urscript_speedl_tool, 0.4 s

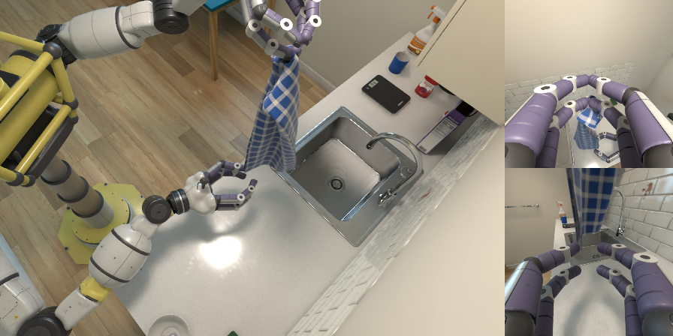R 65 1072 518, 88 17 43, 44 0 -90, 37, tips 30 -31 234, 29 31 235, -29 31 235, -29 -32 234. L 126 458 546, 40 37 -84, -90 0 -43, 0, tips 29 8 234, 29 -10 235, -29 -13 232, -29 11 232. Camera 2160, 7 88 47, 100 -8 0

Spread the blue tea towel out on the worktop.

speedl(in_tool([0.001, 0.046, 0.000, 0.00, 0.00, 0.00]), a=5) # right
rq_move(208) # right
set_thumb([0.000, 0.000, 0.000]) # right
set_index([0.000, 0.000, 0.000]) # right
set_middle([0.000, 0.000, 0.000]) # right
set_ring([0.000, 0.000, 0.000]) # right
speedl(in_tool([0.000, 0.000, 0.000, 0.00, 0.00, 0.00]), a=5) # left
rq_move(255) # left
set_thumb([0.000, 0.000, 0.000]) # left
set_index([0.000, 0.000, 0.000]) # left
set_middle([0.000, 0.000, 0.000]) # left
set_ring([0.000, 0.000, 0.000]) # left
